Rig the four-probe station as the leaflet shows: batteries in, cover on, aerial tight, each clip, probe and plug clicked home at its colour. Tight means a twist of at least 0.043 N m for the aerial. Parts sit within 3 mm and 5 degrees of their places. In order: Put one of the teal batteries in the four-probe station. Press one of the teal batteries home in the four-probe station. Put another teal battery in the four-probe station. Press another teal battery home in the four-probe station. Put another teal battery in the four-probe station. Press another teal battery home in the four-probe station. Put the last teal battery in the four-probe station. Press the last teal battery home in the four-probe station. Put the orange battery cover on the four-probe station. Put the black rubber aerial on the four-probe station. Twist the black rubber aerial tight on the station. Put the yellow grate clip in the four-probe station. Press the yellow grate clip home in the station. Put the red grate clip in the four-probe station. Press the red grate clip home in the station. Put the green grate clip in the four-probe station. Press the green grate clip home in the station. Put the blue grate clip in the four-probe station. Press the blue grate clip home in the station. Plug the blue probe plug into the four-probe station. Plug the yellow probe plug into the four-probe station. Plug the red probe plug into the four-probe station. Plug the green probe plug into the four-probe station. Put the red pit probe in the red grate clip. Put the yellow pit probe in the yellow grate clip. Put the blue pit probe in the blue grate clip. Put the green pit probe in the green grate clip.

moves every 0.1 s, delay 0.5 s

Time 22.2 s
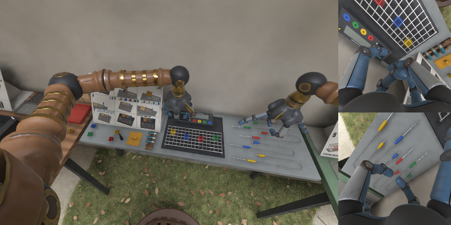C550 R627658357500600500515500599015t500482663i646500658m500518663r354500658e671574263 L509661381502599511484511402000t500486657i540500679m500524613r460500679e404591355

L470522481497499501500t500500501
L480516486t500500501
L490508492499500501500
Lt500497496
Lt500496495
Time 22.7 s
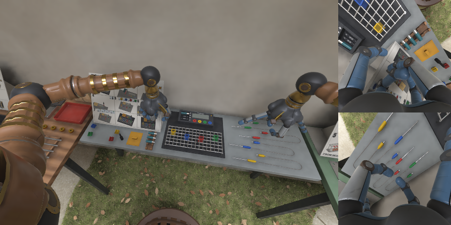C550 R627658357500600500515500599015t500482663i646500658m500518663r354500658e672574263 L480668377501600502485502401000t500486658i540500679m500525613r460500679e381594341

hold
L500501498t500497497
L504510493
L508518489500501500500
L508521490
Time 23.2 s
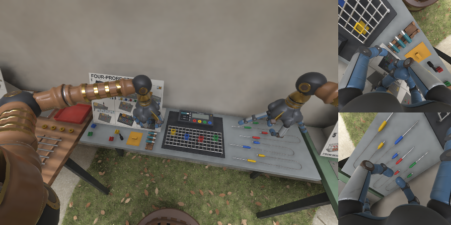C550 R627658357500600500515500599015t500482663i646500658m500518663r354500658e671574263 L475672373500600500485500401000t500487658i540500679m500524613r460500679e377596337

L505521492t500499500e507510501
L502518495
L500513497t500499501
L499506499t500499501
Lt500500501
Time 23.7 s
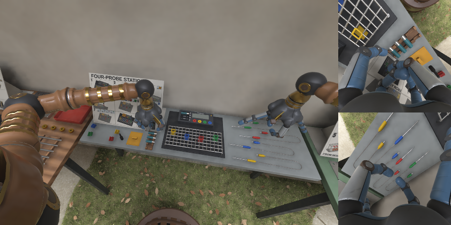C550 R627658357500600500515500599015t500482663i646500658m500518663r354500658e671574263 L478679370500600500484500401000t500486657i540500679m500524613r460500679e379601337

Lt500500501
Lt500499500
Lt500496496i491500500r510500500
hold
Lt500496495i491500500
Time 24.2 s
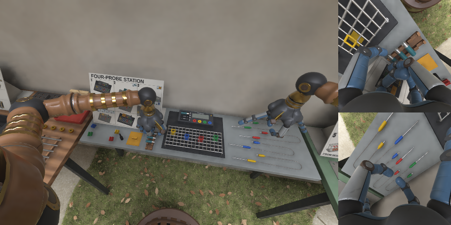C550 R627658357500600500515500599015t500482663i646500658m500518663r354500658e671574263 L478685369500600500484500401000t500487660i540500679m500524613r460500679e380603337

Lt500497496i494500499
Li491500498r506500498
Li488501497r509500497
Lt500499499i486501496r512499496
Lt500499500i485501494r515499494
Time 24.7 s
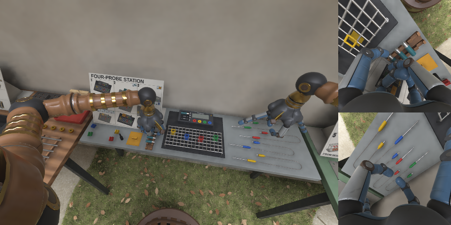C550 R627658357500600500515500599015t500482663i646500658m500518663r354500658e671574263 L478685369500600500484500401000t500487659i534500680m500524613r467500680e380603337

Li484501492r517499493
Lt500499501i485501493r518500492
hold
hold
hold
L500490499
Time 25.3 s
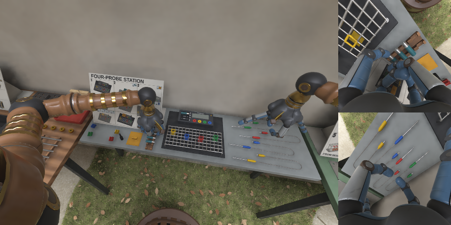C550 R627658357500600500515500599015t500482663i646500658m500518663r354500658e671574263 L479685369500600500484500401000t500486658i531500680m500525613r467500680e380603337

L502480500
L509476505
L518474511e518487518
L531470518501500500500e530484526
L542469521e539485530
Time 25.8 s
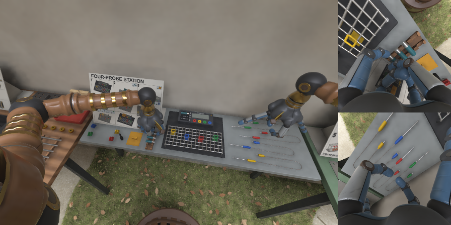C550 R627658357500600500515500599015t500482663i646500658m500518663r354500658e671574263 L478684369500600500484500401000t500488660i532500680m500524613r468500680e379603337

L553479512501501500500e549491530
L559492505502501500500e555498527
L555502516503500499500e554501522
L546507533e550501517
L537509541502501499500e545499513
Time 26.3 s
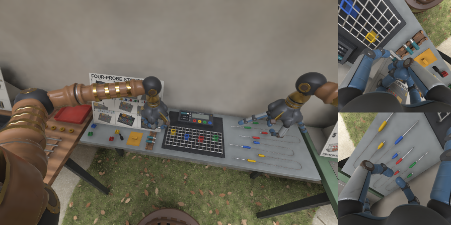C550 R627658357500600500515500599015t500482663i646500658m500518663r354500658e671575264 L489670375500600501484501401000t500488660i532501680m500524613r468500680e391596348

L530510540e539501509
L520510530502500499500e528503505
L511511517
L504512507
L499513502502500499500
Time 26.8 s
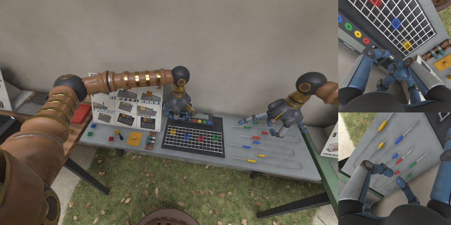C550 R627658357500600500515500599015t500482663i646500658m500518663r354500658e671574263 L518668387500600503484503401000t500487659i532501680m500524613r468500680e419594359

L498509500
hold
hold
hold
L498501499
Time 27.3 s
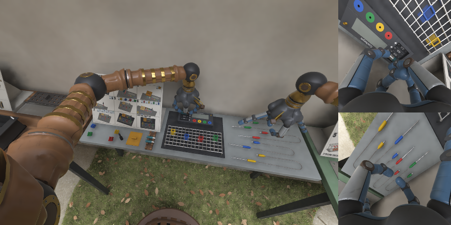C550 R626658357500600500515500599015t500482663i646500658m500518663r354500658e671574263 L526674399500600504483504401000t500488660i532501680m500524613r468500680e428596360

L498502499
L498502499
hold
hold
hold
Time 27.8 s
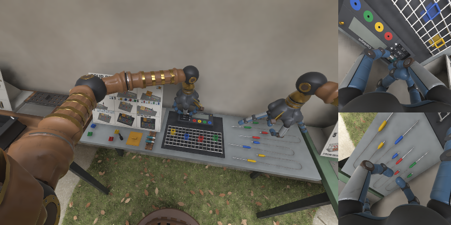C550 R627658357500600500515500599015t500482663i646500658m500518663r354500658e671574263 L526676399501600505483505402000t500487660i532501680m500524613r468500680e427597360

Lt500499499i509500500r491500500
Lt500497496
Li508500499r492500499
Lt500497496i505500500r494500500
Lt500497497i501499500r499500500
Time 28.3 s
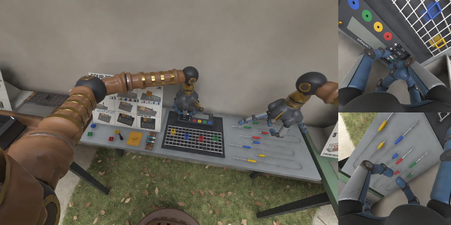C550 R627658357500600500515500599015t500482663i646500658m500518663r354500658e671574263 L526677399501600505483505402000t500488660i532501680m500524613r468500680e427597360

Lr501500500
hold
hold
Lt500499499i499500499
Lt500499500
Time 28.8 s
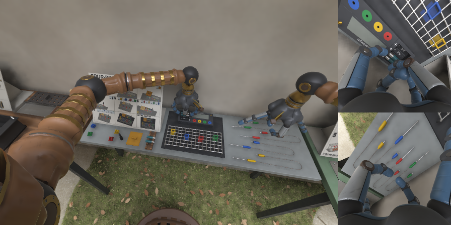C550 R627658357500600500515500599015t500482663i646500658m500518663r354500658e671574263 L526677399501600505483505402000t500486657i540501680m500524613r459500679e427597360

hold
Lt500499501
L499498499
L496493500t500500501i501500500
L492489500t500500501
L483492502t500499500e488495499
L476498503t500497496e483498497
L478503503e485501496
L485507502t500496495
L493508500
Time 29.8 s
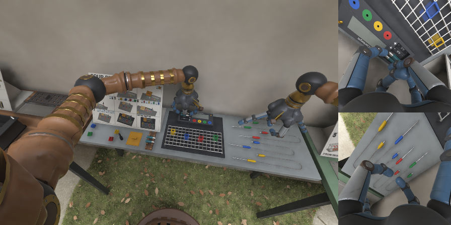C550 R627658357500600500515500599015t500482663i646500658m500518663r354500658e671574263 L525675399501600505483505402000t500488661i540500679m500524613r460500679e426596360

L498509499
L499508499
L499509499i501500502
Lt500499499i503499503
L498505499t500499500
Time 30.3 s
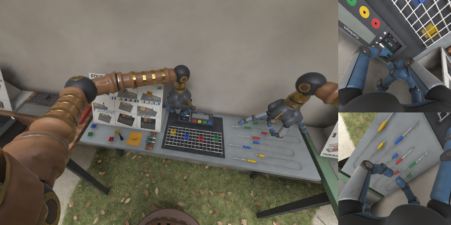C550 R627658357500600500515500599015t500482663i646500658m500518663r354500658e671575263 L516677401501600505483505402000t500487657i540500679m500524613r460500679e419597358

hold
Lt500499501i505500504
L498503500t500500501i506500504
L498495498t500500502i508500504
L498487495t500499500i510500504
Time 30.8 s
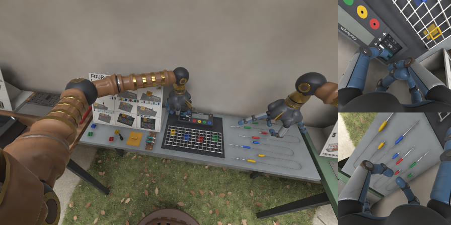C550 R627658357500600500515500599015t500482663i646500658m500518663r354500658e671575264 L517679401502600505483505402000t500486657i538500678m500525613r460500679e419599358

L500482485t500496496i506500501e500491503
L500482472t500496495i498500498e495492501
L500483456t500496495i494500497e492497499
L496483447499499500500e488499497
L476487457498499500500e474499492
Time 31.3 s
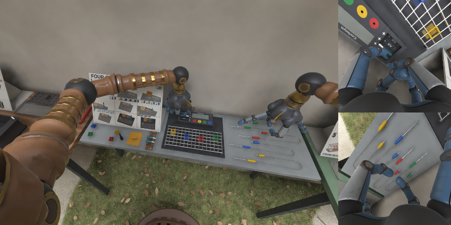C550 R627658357500600500515500599015t500482663i646500658m500518663r354500658e671574263 L516677400502600505483505402000t500489662i544500682m500524613r460500679e418598357

L453492474497499501500
L438497489t500499500
L434501496497499500500e445500473
L437506489497499500500t500499501e450500471
L445510479497499501500t500500501e456503470
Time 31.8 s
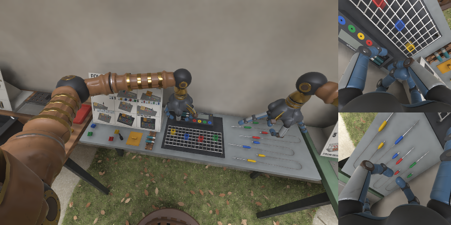C550 R627658357500600500515500599015t500482663i646500658m500518663r354500658e671574263 L512668379501600505484505401000t500486657i541500679m500524613r460500679e409595356

L459511476t500500502e467505474
L473508481t500499500
L486505489t500496496
Lt500496495
Lt500496495
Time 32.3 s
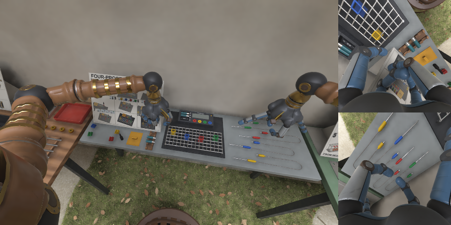C550 R627658357500600500515500599015t500482663i646500658m500518663r354500658e672574263 L481670371501600501486501401000t500487660i541500679m500524613r460500679e381596340

hold
L500501498
L504509493
L508518489499501500500
L508522489t500499500
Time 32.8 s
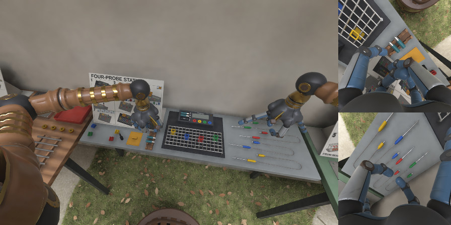C550 R627658357500600500515500599015t500482663i646500658m500518663r354500658e671574263 L474672367500600500486500401000t500487659i541500679m500524613r460500679e374597335

L505521492500501500500
L502517495t500500501
L500512498t500500502e503503501
L499506499t500499500e502499502
Lt500497496e502501501
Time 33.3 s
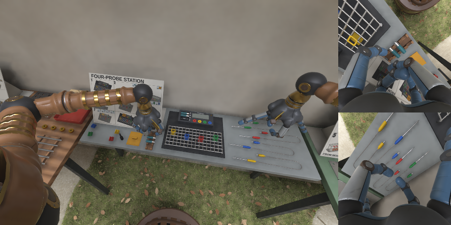C550 R627658357500600500515500599015t500482663i646500658m500518663r354500658e671574263 L477679363500600499485499401000t500486658i541500679m500524613r460500679e376602335

hold
hold
Lt500497497i490500500r510500500
hold
Li491500500
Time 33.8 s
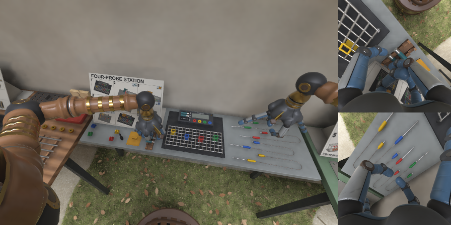C550 R627658357500600500515500599015t500482663i646500658m500518663r354500658e671574263 L477685362500600499484499401000t500488661i541500679m500524613r460500679e377604335

Lt500499499i495500499r505500499
Lt500499500i492500498r507501498
Li489500496r510501496
Lt500499501i486500495r512501496
Li484500493r514501494
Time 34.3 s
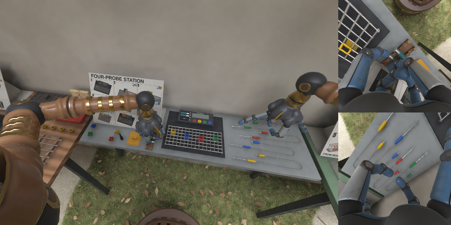C550 R627658357500600500515500599015t500482663i646500658m500518663r354500658e671574263 L477684362500600499484499401000t500486657i534500680m500524613r467500680e377604335

Lt500500501i483500492r516500493
Li483501492r517500492
hold
hold
L500490499
L502481501
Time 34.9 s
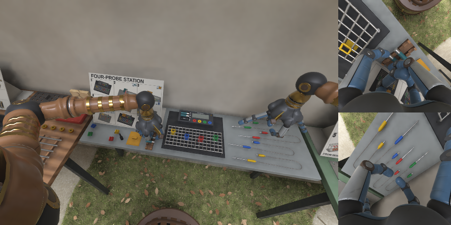C550 R627658357500600500515500599015t500482663i646500658m500518663r354500658e671574263 L477684362500600499484499401000t500488660i532500680m500524613r468500680e377604335

L510478506
L521480512
L534480520501501500500e533491527
L545481524502501500500e543489532
L555487516502500500500e550495531
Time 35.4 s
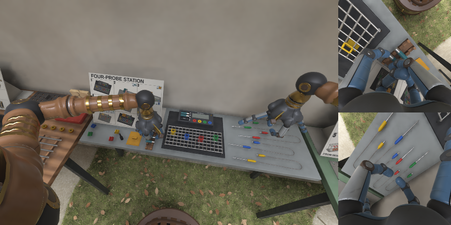C550 R627658357500600500515500599015t500482663i646500658m500518663r354500658e671574263 L478680363500600500484500401000t500489661i532501680m500524613r468500680e377602335

L559495509502500499500e555500527
L553499519502500499500e552500522
L544499536503500499500e548497518
L536500542e542496514
L529500539e537495511
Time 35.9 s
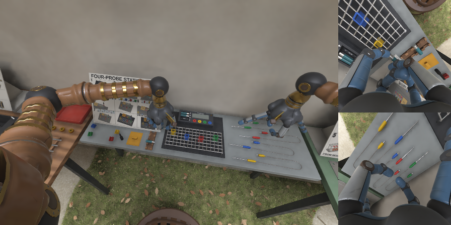C550 R627658357500600500515500599015t500482663i646500658m500518663r354500658e671574263 L498671372500600501484501401000t500488660i532501680m500524613r468500680e396598349

L519503529502500499500
L511506518
L504511508
L500513501
L498508499
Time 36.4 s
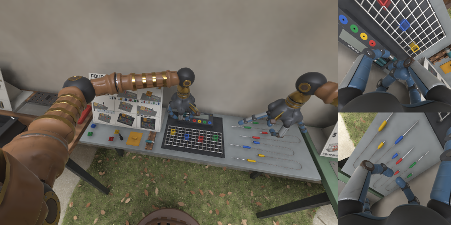C550 R627658357500600500515500599015t500482663i646500658m500518663r354500658e671574263 L522671389500600502484502401000t500489661i532501680m500524613r468500680e422596359

L498502499
hold
hold
L498501500501501499500
L498503500
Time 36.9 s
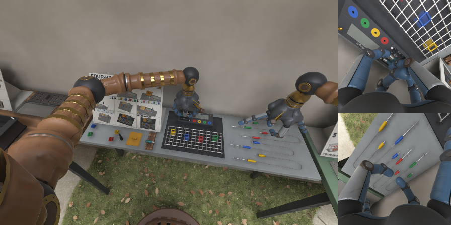C550 R627658357500600500515500599015t500482663i646500658m500518663r354500658e671574263 L526676394500600504484504401000t500489661i532501680m500524613r468500680e426598359

L498502499
L499500499501500500500
hold
hold
Lt500499500i506500500r493500500
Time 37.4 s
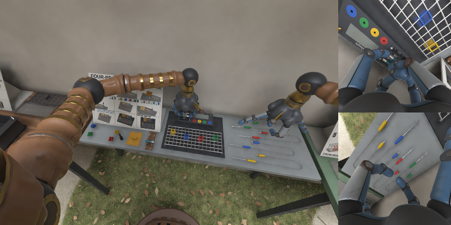C550 R627658357500600500515500599015t500482663i646500658m500518663r354500658e671574263 L525677395501600505483505402000t500488661i532501680m500524613r468500680e425599359

Lt500498499i510500500r491500500
Lt500496495i509500499r491500499
Li507500500r493500500
Lt500496495i501499500r499500500
hold
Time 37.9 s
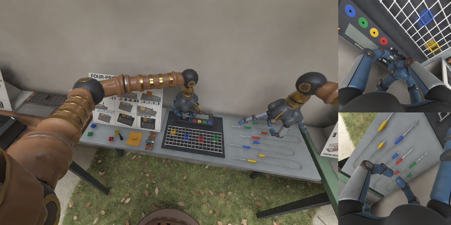C550 R627658357500600500515500599015t500482663i646500658m500518663r354500658e671574263 L525677395501600506483506402000t500489661i532501679m500524613r467500680e425599359

Lt500498497r502500500
Lt500498498i499500500
hold
hold
L496494500t500499500
L492489500
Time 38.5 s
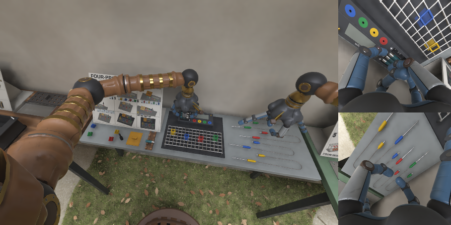C550 R627658357500600500515500599015t500482663i646500658m500518663r354500658e671574263 L525677395501600506483506402000t500486657i540500679m500524613r460500679e425599359

L483492502t500499501e488494499
L476498503e483497497
L478503503t500500501e485501496
L485507501t500500501
L493509500t500499500
L497509499t500496496
L498508499t500496495
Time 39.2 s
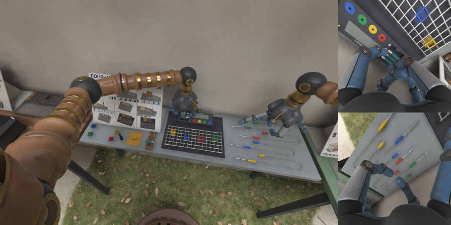C550 R627658357500600500515500599015t500482663i646500658m500518663r354500658e671574263 L520675396501600506483506402000t500487659i540500679m500525613r460500679e419597358

L498509499t500496495i502500501
L498507500i503500502
Li505500503
hold
hold
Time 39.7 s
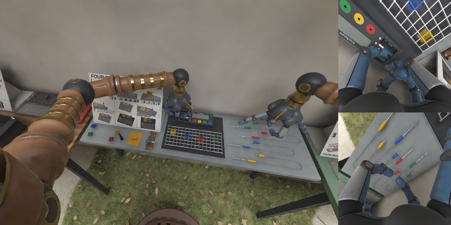C550 R627658357500600500515500599015t500482663i646500658m500518663r354500658e671575263 L516678397502600506483506402000t500488660i539500678m500524613r460500679e416600357

L498496498t500499499
L498487494500500502500t500499500i504500503
L500485484e500492503
L500487471t500499501i498500499e497495501
L500491454499499501500t500500501e494501498
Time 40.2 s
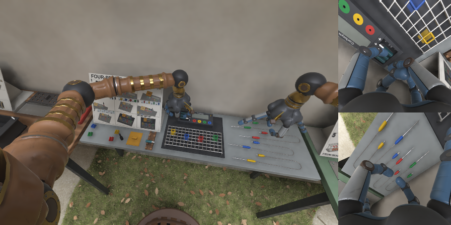C550 R627658357500600500515500599015t500482663i646500658m500518663r354500658e671575264 L516679397503600506483506402000t500486657i539500678m500524613r460500679e416600357

L495493446498499500500t500500502e490505495
L474496457498499500500t500499500i498500499e473505489
L452498474497499501500t500496496e456504482
L438499488t500496495e447501476
L434500494497499500500t500496495e445497472
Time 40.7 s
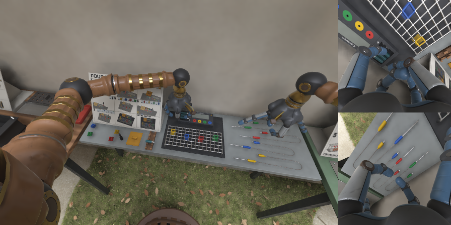C550 R627658357500600500515500599015t500482663i646500658m500518663r354500658e671574263 L516673387501600506483506402000t500487659i542500680m500525613r460500679e413598356

L438500487e448496470
L446499477498499501500e454498469
L459500475e466499474
L473500480t500499499
L486500489t500499500
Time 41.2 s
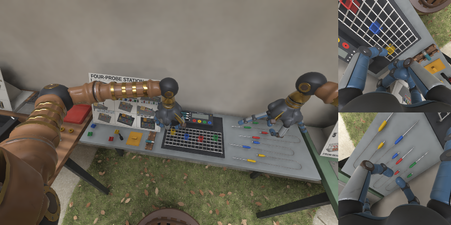C550 R627658357500600500515500599015t500482663i646500658m500518663r354500658e671574263 L495672371501600503484503401000t500487659i540500679m500524613r460500679e389599345

hold
L499500500t500499501
Lt500500501
L500501498499500500500t500499500
L503509493499502500500t500497496
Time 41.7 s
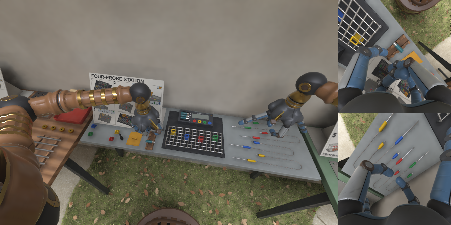C550 R627658357500600500515500599015t500482663i646500658m500518663r354500658e671574264 L473672361501600501486502401000t500486658i540500679m500524613r460500679e372598332

L507518488499503500500t500496495
L508522488500503500500
L506521491500502500500t500497497
L502517495
L500512498e503503501
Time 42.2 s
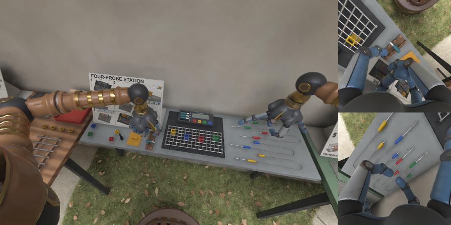C550 R627658357500600500515500599015t500482663i646500658m500518663r354500658e671574263 L473673360500600500485500401000t500489661i540500679m500524613r460500679e372599332

L499506499500500500500e502500502
L499501499t500499500
hold
hold
Lt500499500i491500500r510500500
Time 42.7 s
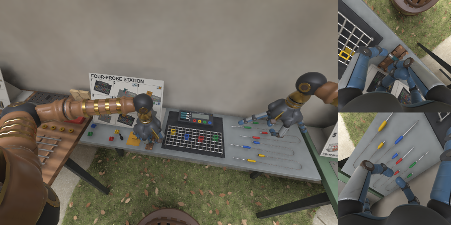C550 R627658357500600500515500599015t500482663i646500658m500518663r354500658e671574263 L476684356500600499481499402000t500486657i540500679m500524613r460500679e375605332

L499500499t500500501
Lt500500502i492500500
Lt500499500i495500499r505500499
Lt500497496i492500499r507499498
Li489500498r510499497
Lt500496495i487500496r512499495
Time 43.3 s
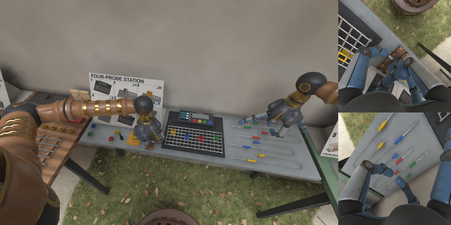C550 R627658357500600500515500599015t500482663i646500658m500518663r354500658e671574263 L476685356500600499481499402000t500487659i536500679m500525613r464500679e375605332

Li485500494r514499494
Li484500493r516500493
Lr517500492
hold
hold
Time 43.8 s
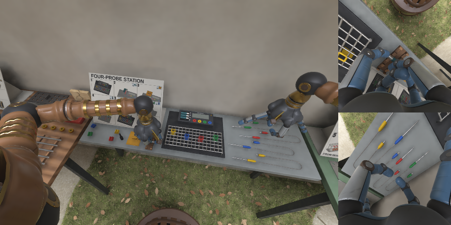C550 R627658357500600500515500599015t500482663i646500658m500518663r354500658e671574264 L476685356500600499481499402000t500487658i532500681m500524613r467500680e375605332

hold
hold
L500500500
hold
hold
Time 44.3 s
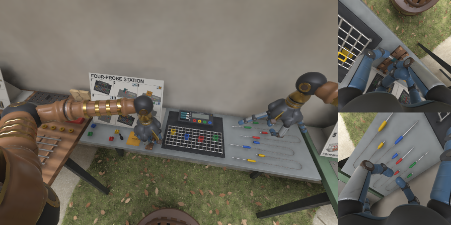C550 R627658357500600500515500599015t500482663i646500658m500518663r354500658e671574264 L476685356500600499481499402000t500486657i532500681m500524613r468500680e375605332

hold
hold
L500490499
L502481501
L510479507
L520480513501500500500
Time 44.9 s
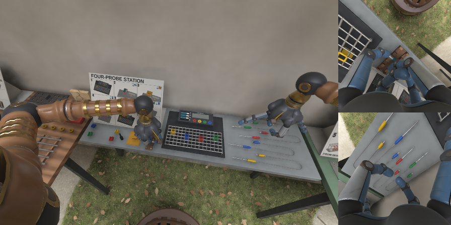C550 R627658357500600500515500599015t500482663i646500658m500518663r354500658e671574264 L476685356500600499481499402000t500487658i532500681m500524613r468500680e375605333

L533480521e533491528
L545481525501500500500e544490534
L555488519502499500500e553497533
L559495513e556501529
L554498523502500499500e553499524
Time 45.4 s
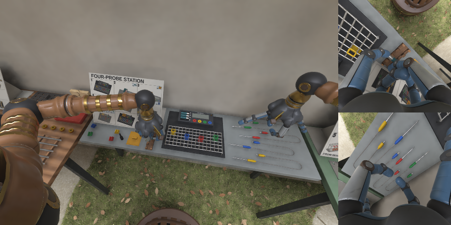C550 R627658357500600500515500599015t500482663i646500658m500518663r354500658e671574264 L481676359500600500481500402000t500487657i532500681m500524613r468500680e379602337

L545499537503500499500e547496519
L536499543e540496514
L529500540502499498500e535496511
L520504529
L512507518502500499500
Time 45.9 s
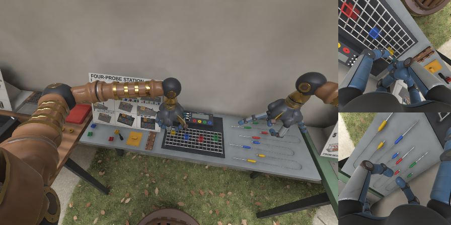C550 R627658357500600500515500599015t500482663i646500658m500518663r354500658e671574263 L509671371499600501482501402000t500486657i532500681m500524613r468500680e407599354

L504510508
L500512502502500499500
L498509499
hold
hold
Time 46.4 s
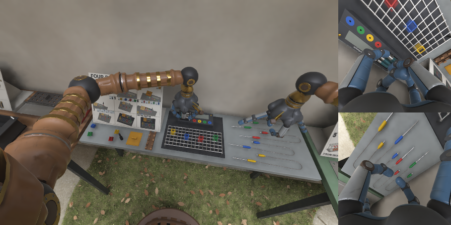C550 R627658357500600500515500599015t500482663i646500658m500518663r354500658e671574263 L525672389500600503483503401000t500487658i532500681m500524613r468500680e424597359

L499499500
hold
L498501499
L497502498501500500500
hold
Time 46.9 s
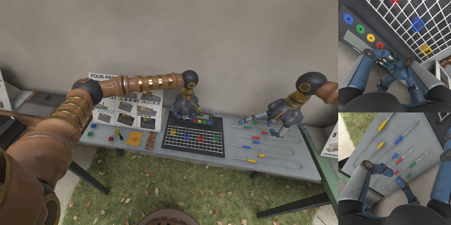C550 R627658357500600500515500599015t500482663i646500658m500518663r354500658e671574263 L525676390501600504483504402000t500486657i532500681m500524613r468500680e424599358

L499500499
L499500499
hold
hold
hold
